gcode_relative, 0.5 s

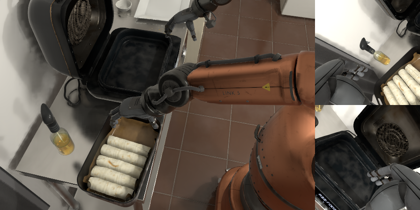R 530 -270 245, 0 0 -100, 100 0 0, 81, tips 13 -10 103, 18 89 104, 3 90 105, -11 90 102. L 575 150 312, 0 0 -100, -100 0 0, 81, tips 13 10 103, 18 -89 104, 3 -89 105, -11 -90 102. Camera 444 487 885, 13 -57 -81, -97 -22 0

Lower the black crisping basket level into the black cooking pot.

T1 G91 G1 X1.8 Y9.9 Z-3.7 A-3.5 B-1.5 C7.4 S56.9
T1 M100 (thumb) 0.1 17.2 0.7
T1 M100 (index) -0.1 -17.0 0.8
T1 M100 (middle) 0.0 -15.1 0.1
T1 M100 (ring) 0.0 -14.4 0.2
T2 G91 G1 X1.5 Y5.6 Z-6.1 A4.9 B-3.4 C-8.0 S57.1
T2 M100 (thumb) 0.1 -17.0 0.6
T2 M100 (index) -0.1 17.0 0.8
T2 M100 (middle) 0.0 15.1 0.1
T2 M100 (ring) 0.0 15.4 0.2
